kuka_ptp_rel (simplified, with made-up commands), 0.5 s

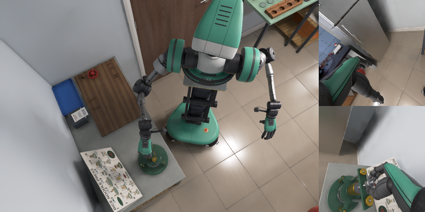R joints 32 38 -17 102 38 -84 15, 541 -275 306, 0 -1 -100, 99 10 0, 20, tips 15 29 124, 24 65 125, 6 64 125, -10 43 56, -22 42 51. L joints -57 25 36 126 44 -46 0, 226 441 121, -1 -1 -100, -98 -18 2, 96, tips 15 12 123, 21 -101 126, 4 -106 126, -13 -107 122, -28 -104 102. Torso joints 439. Base. Camera 767 -99 1609, -37 -12 -92, -19 98 -5

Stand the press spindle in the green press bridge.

R: PTP_REL {A1 -0.30, A2 -0.03, A3 -0.07, A4 -0.15, A5 -0.15, A6 0.43, A7 -0.05}
R: GRIP(5.4)
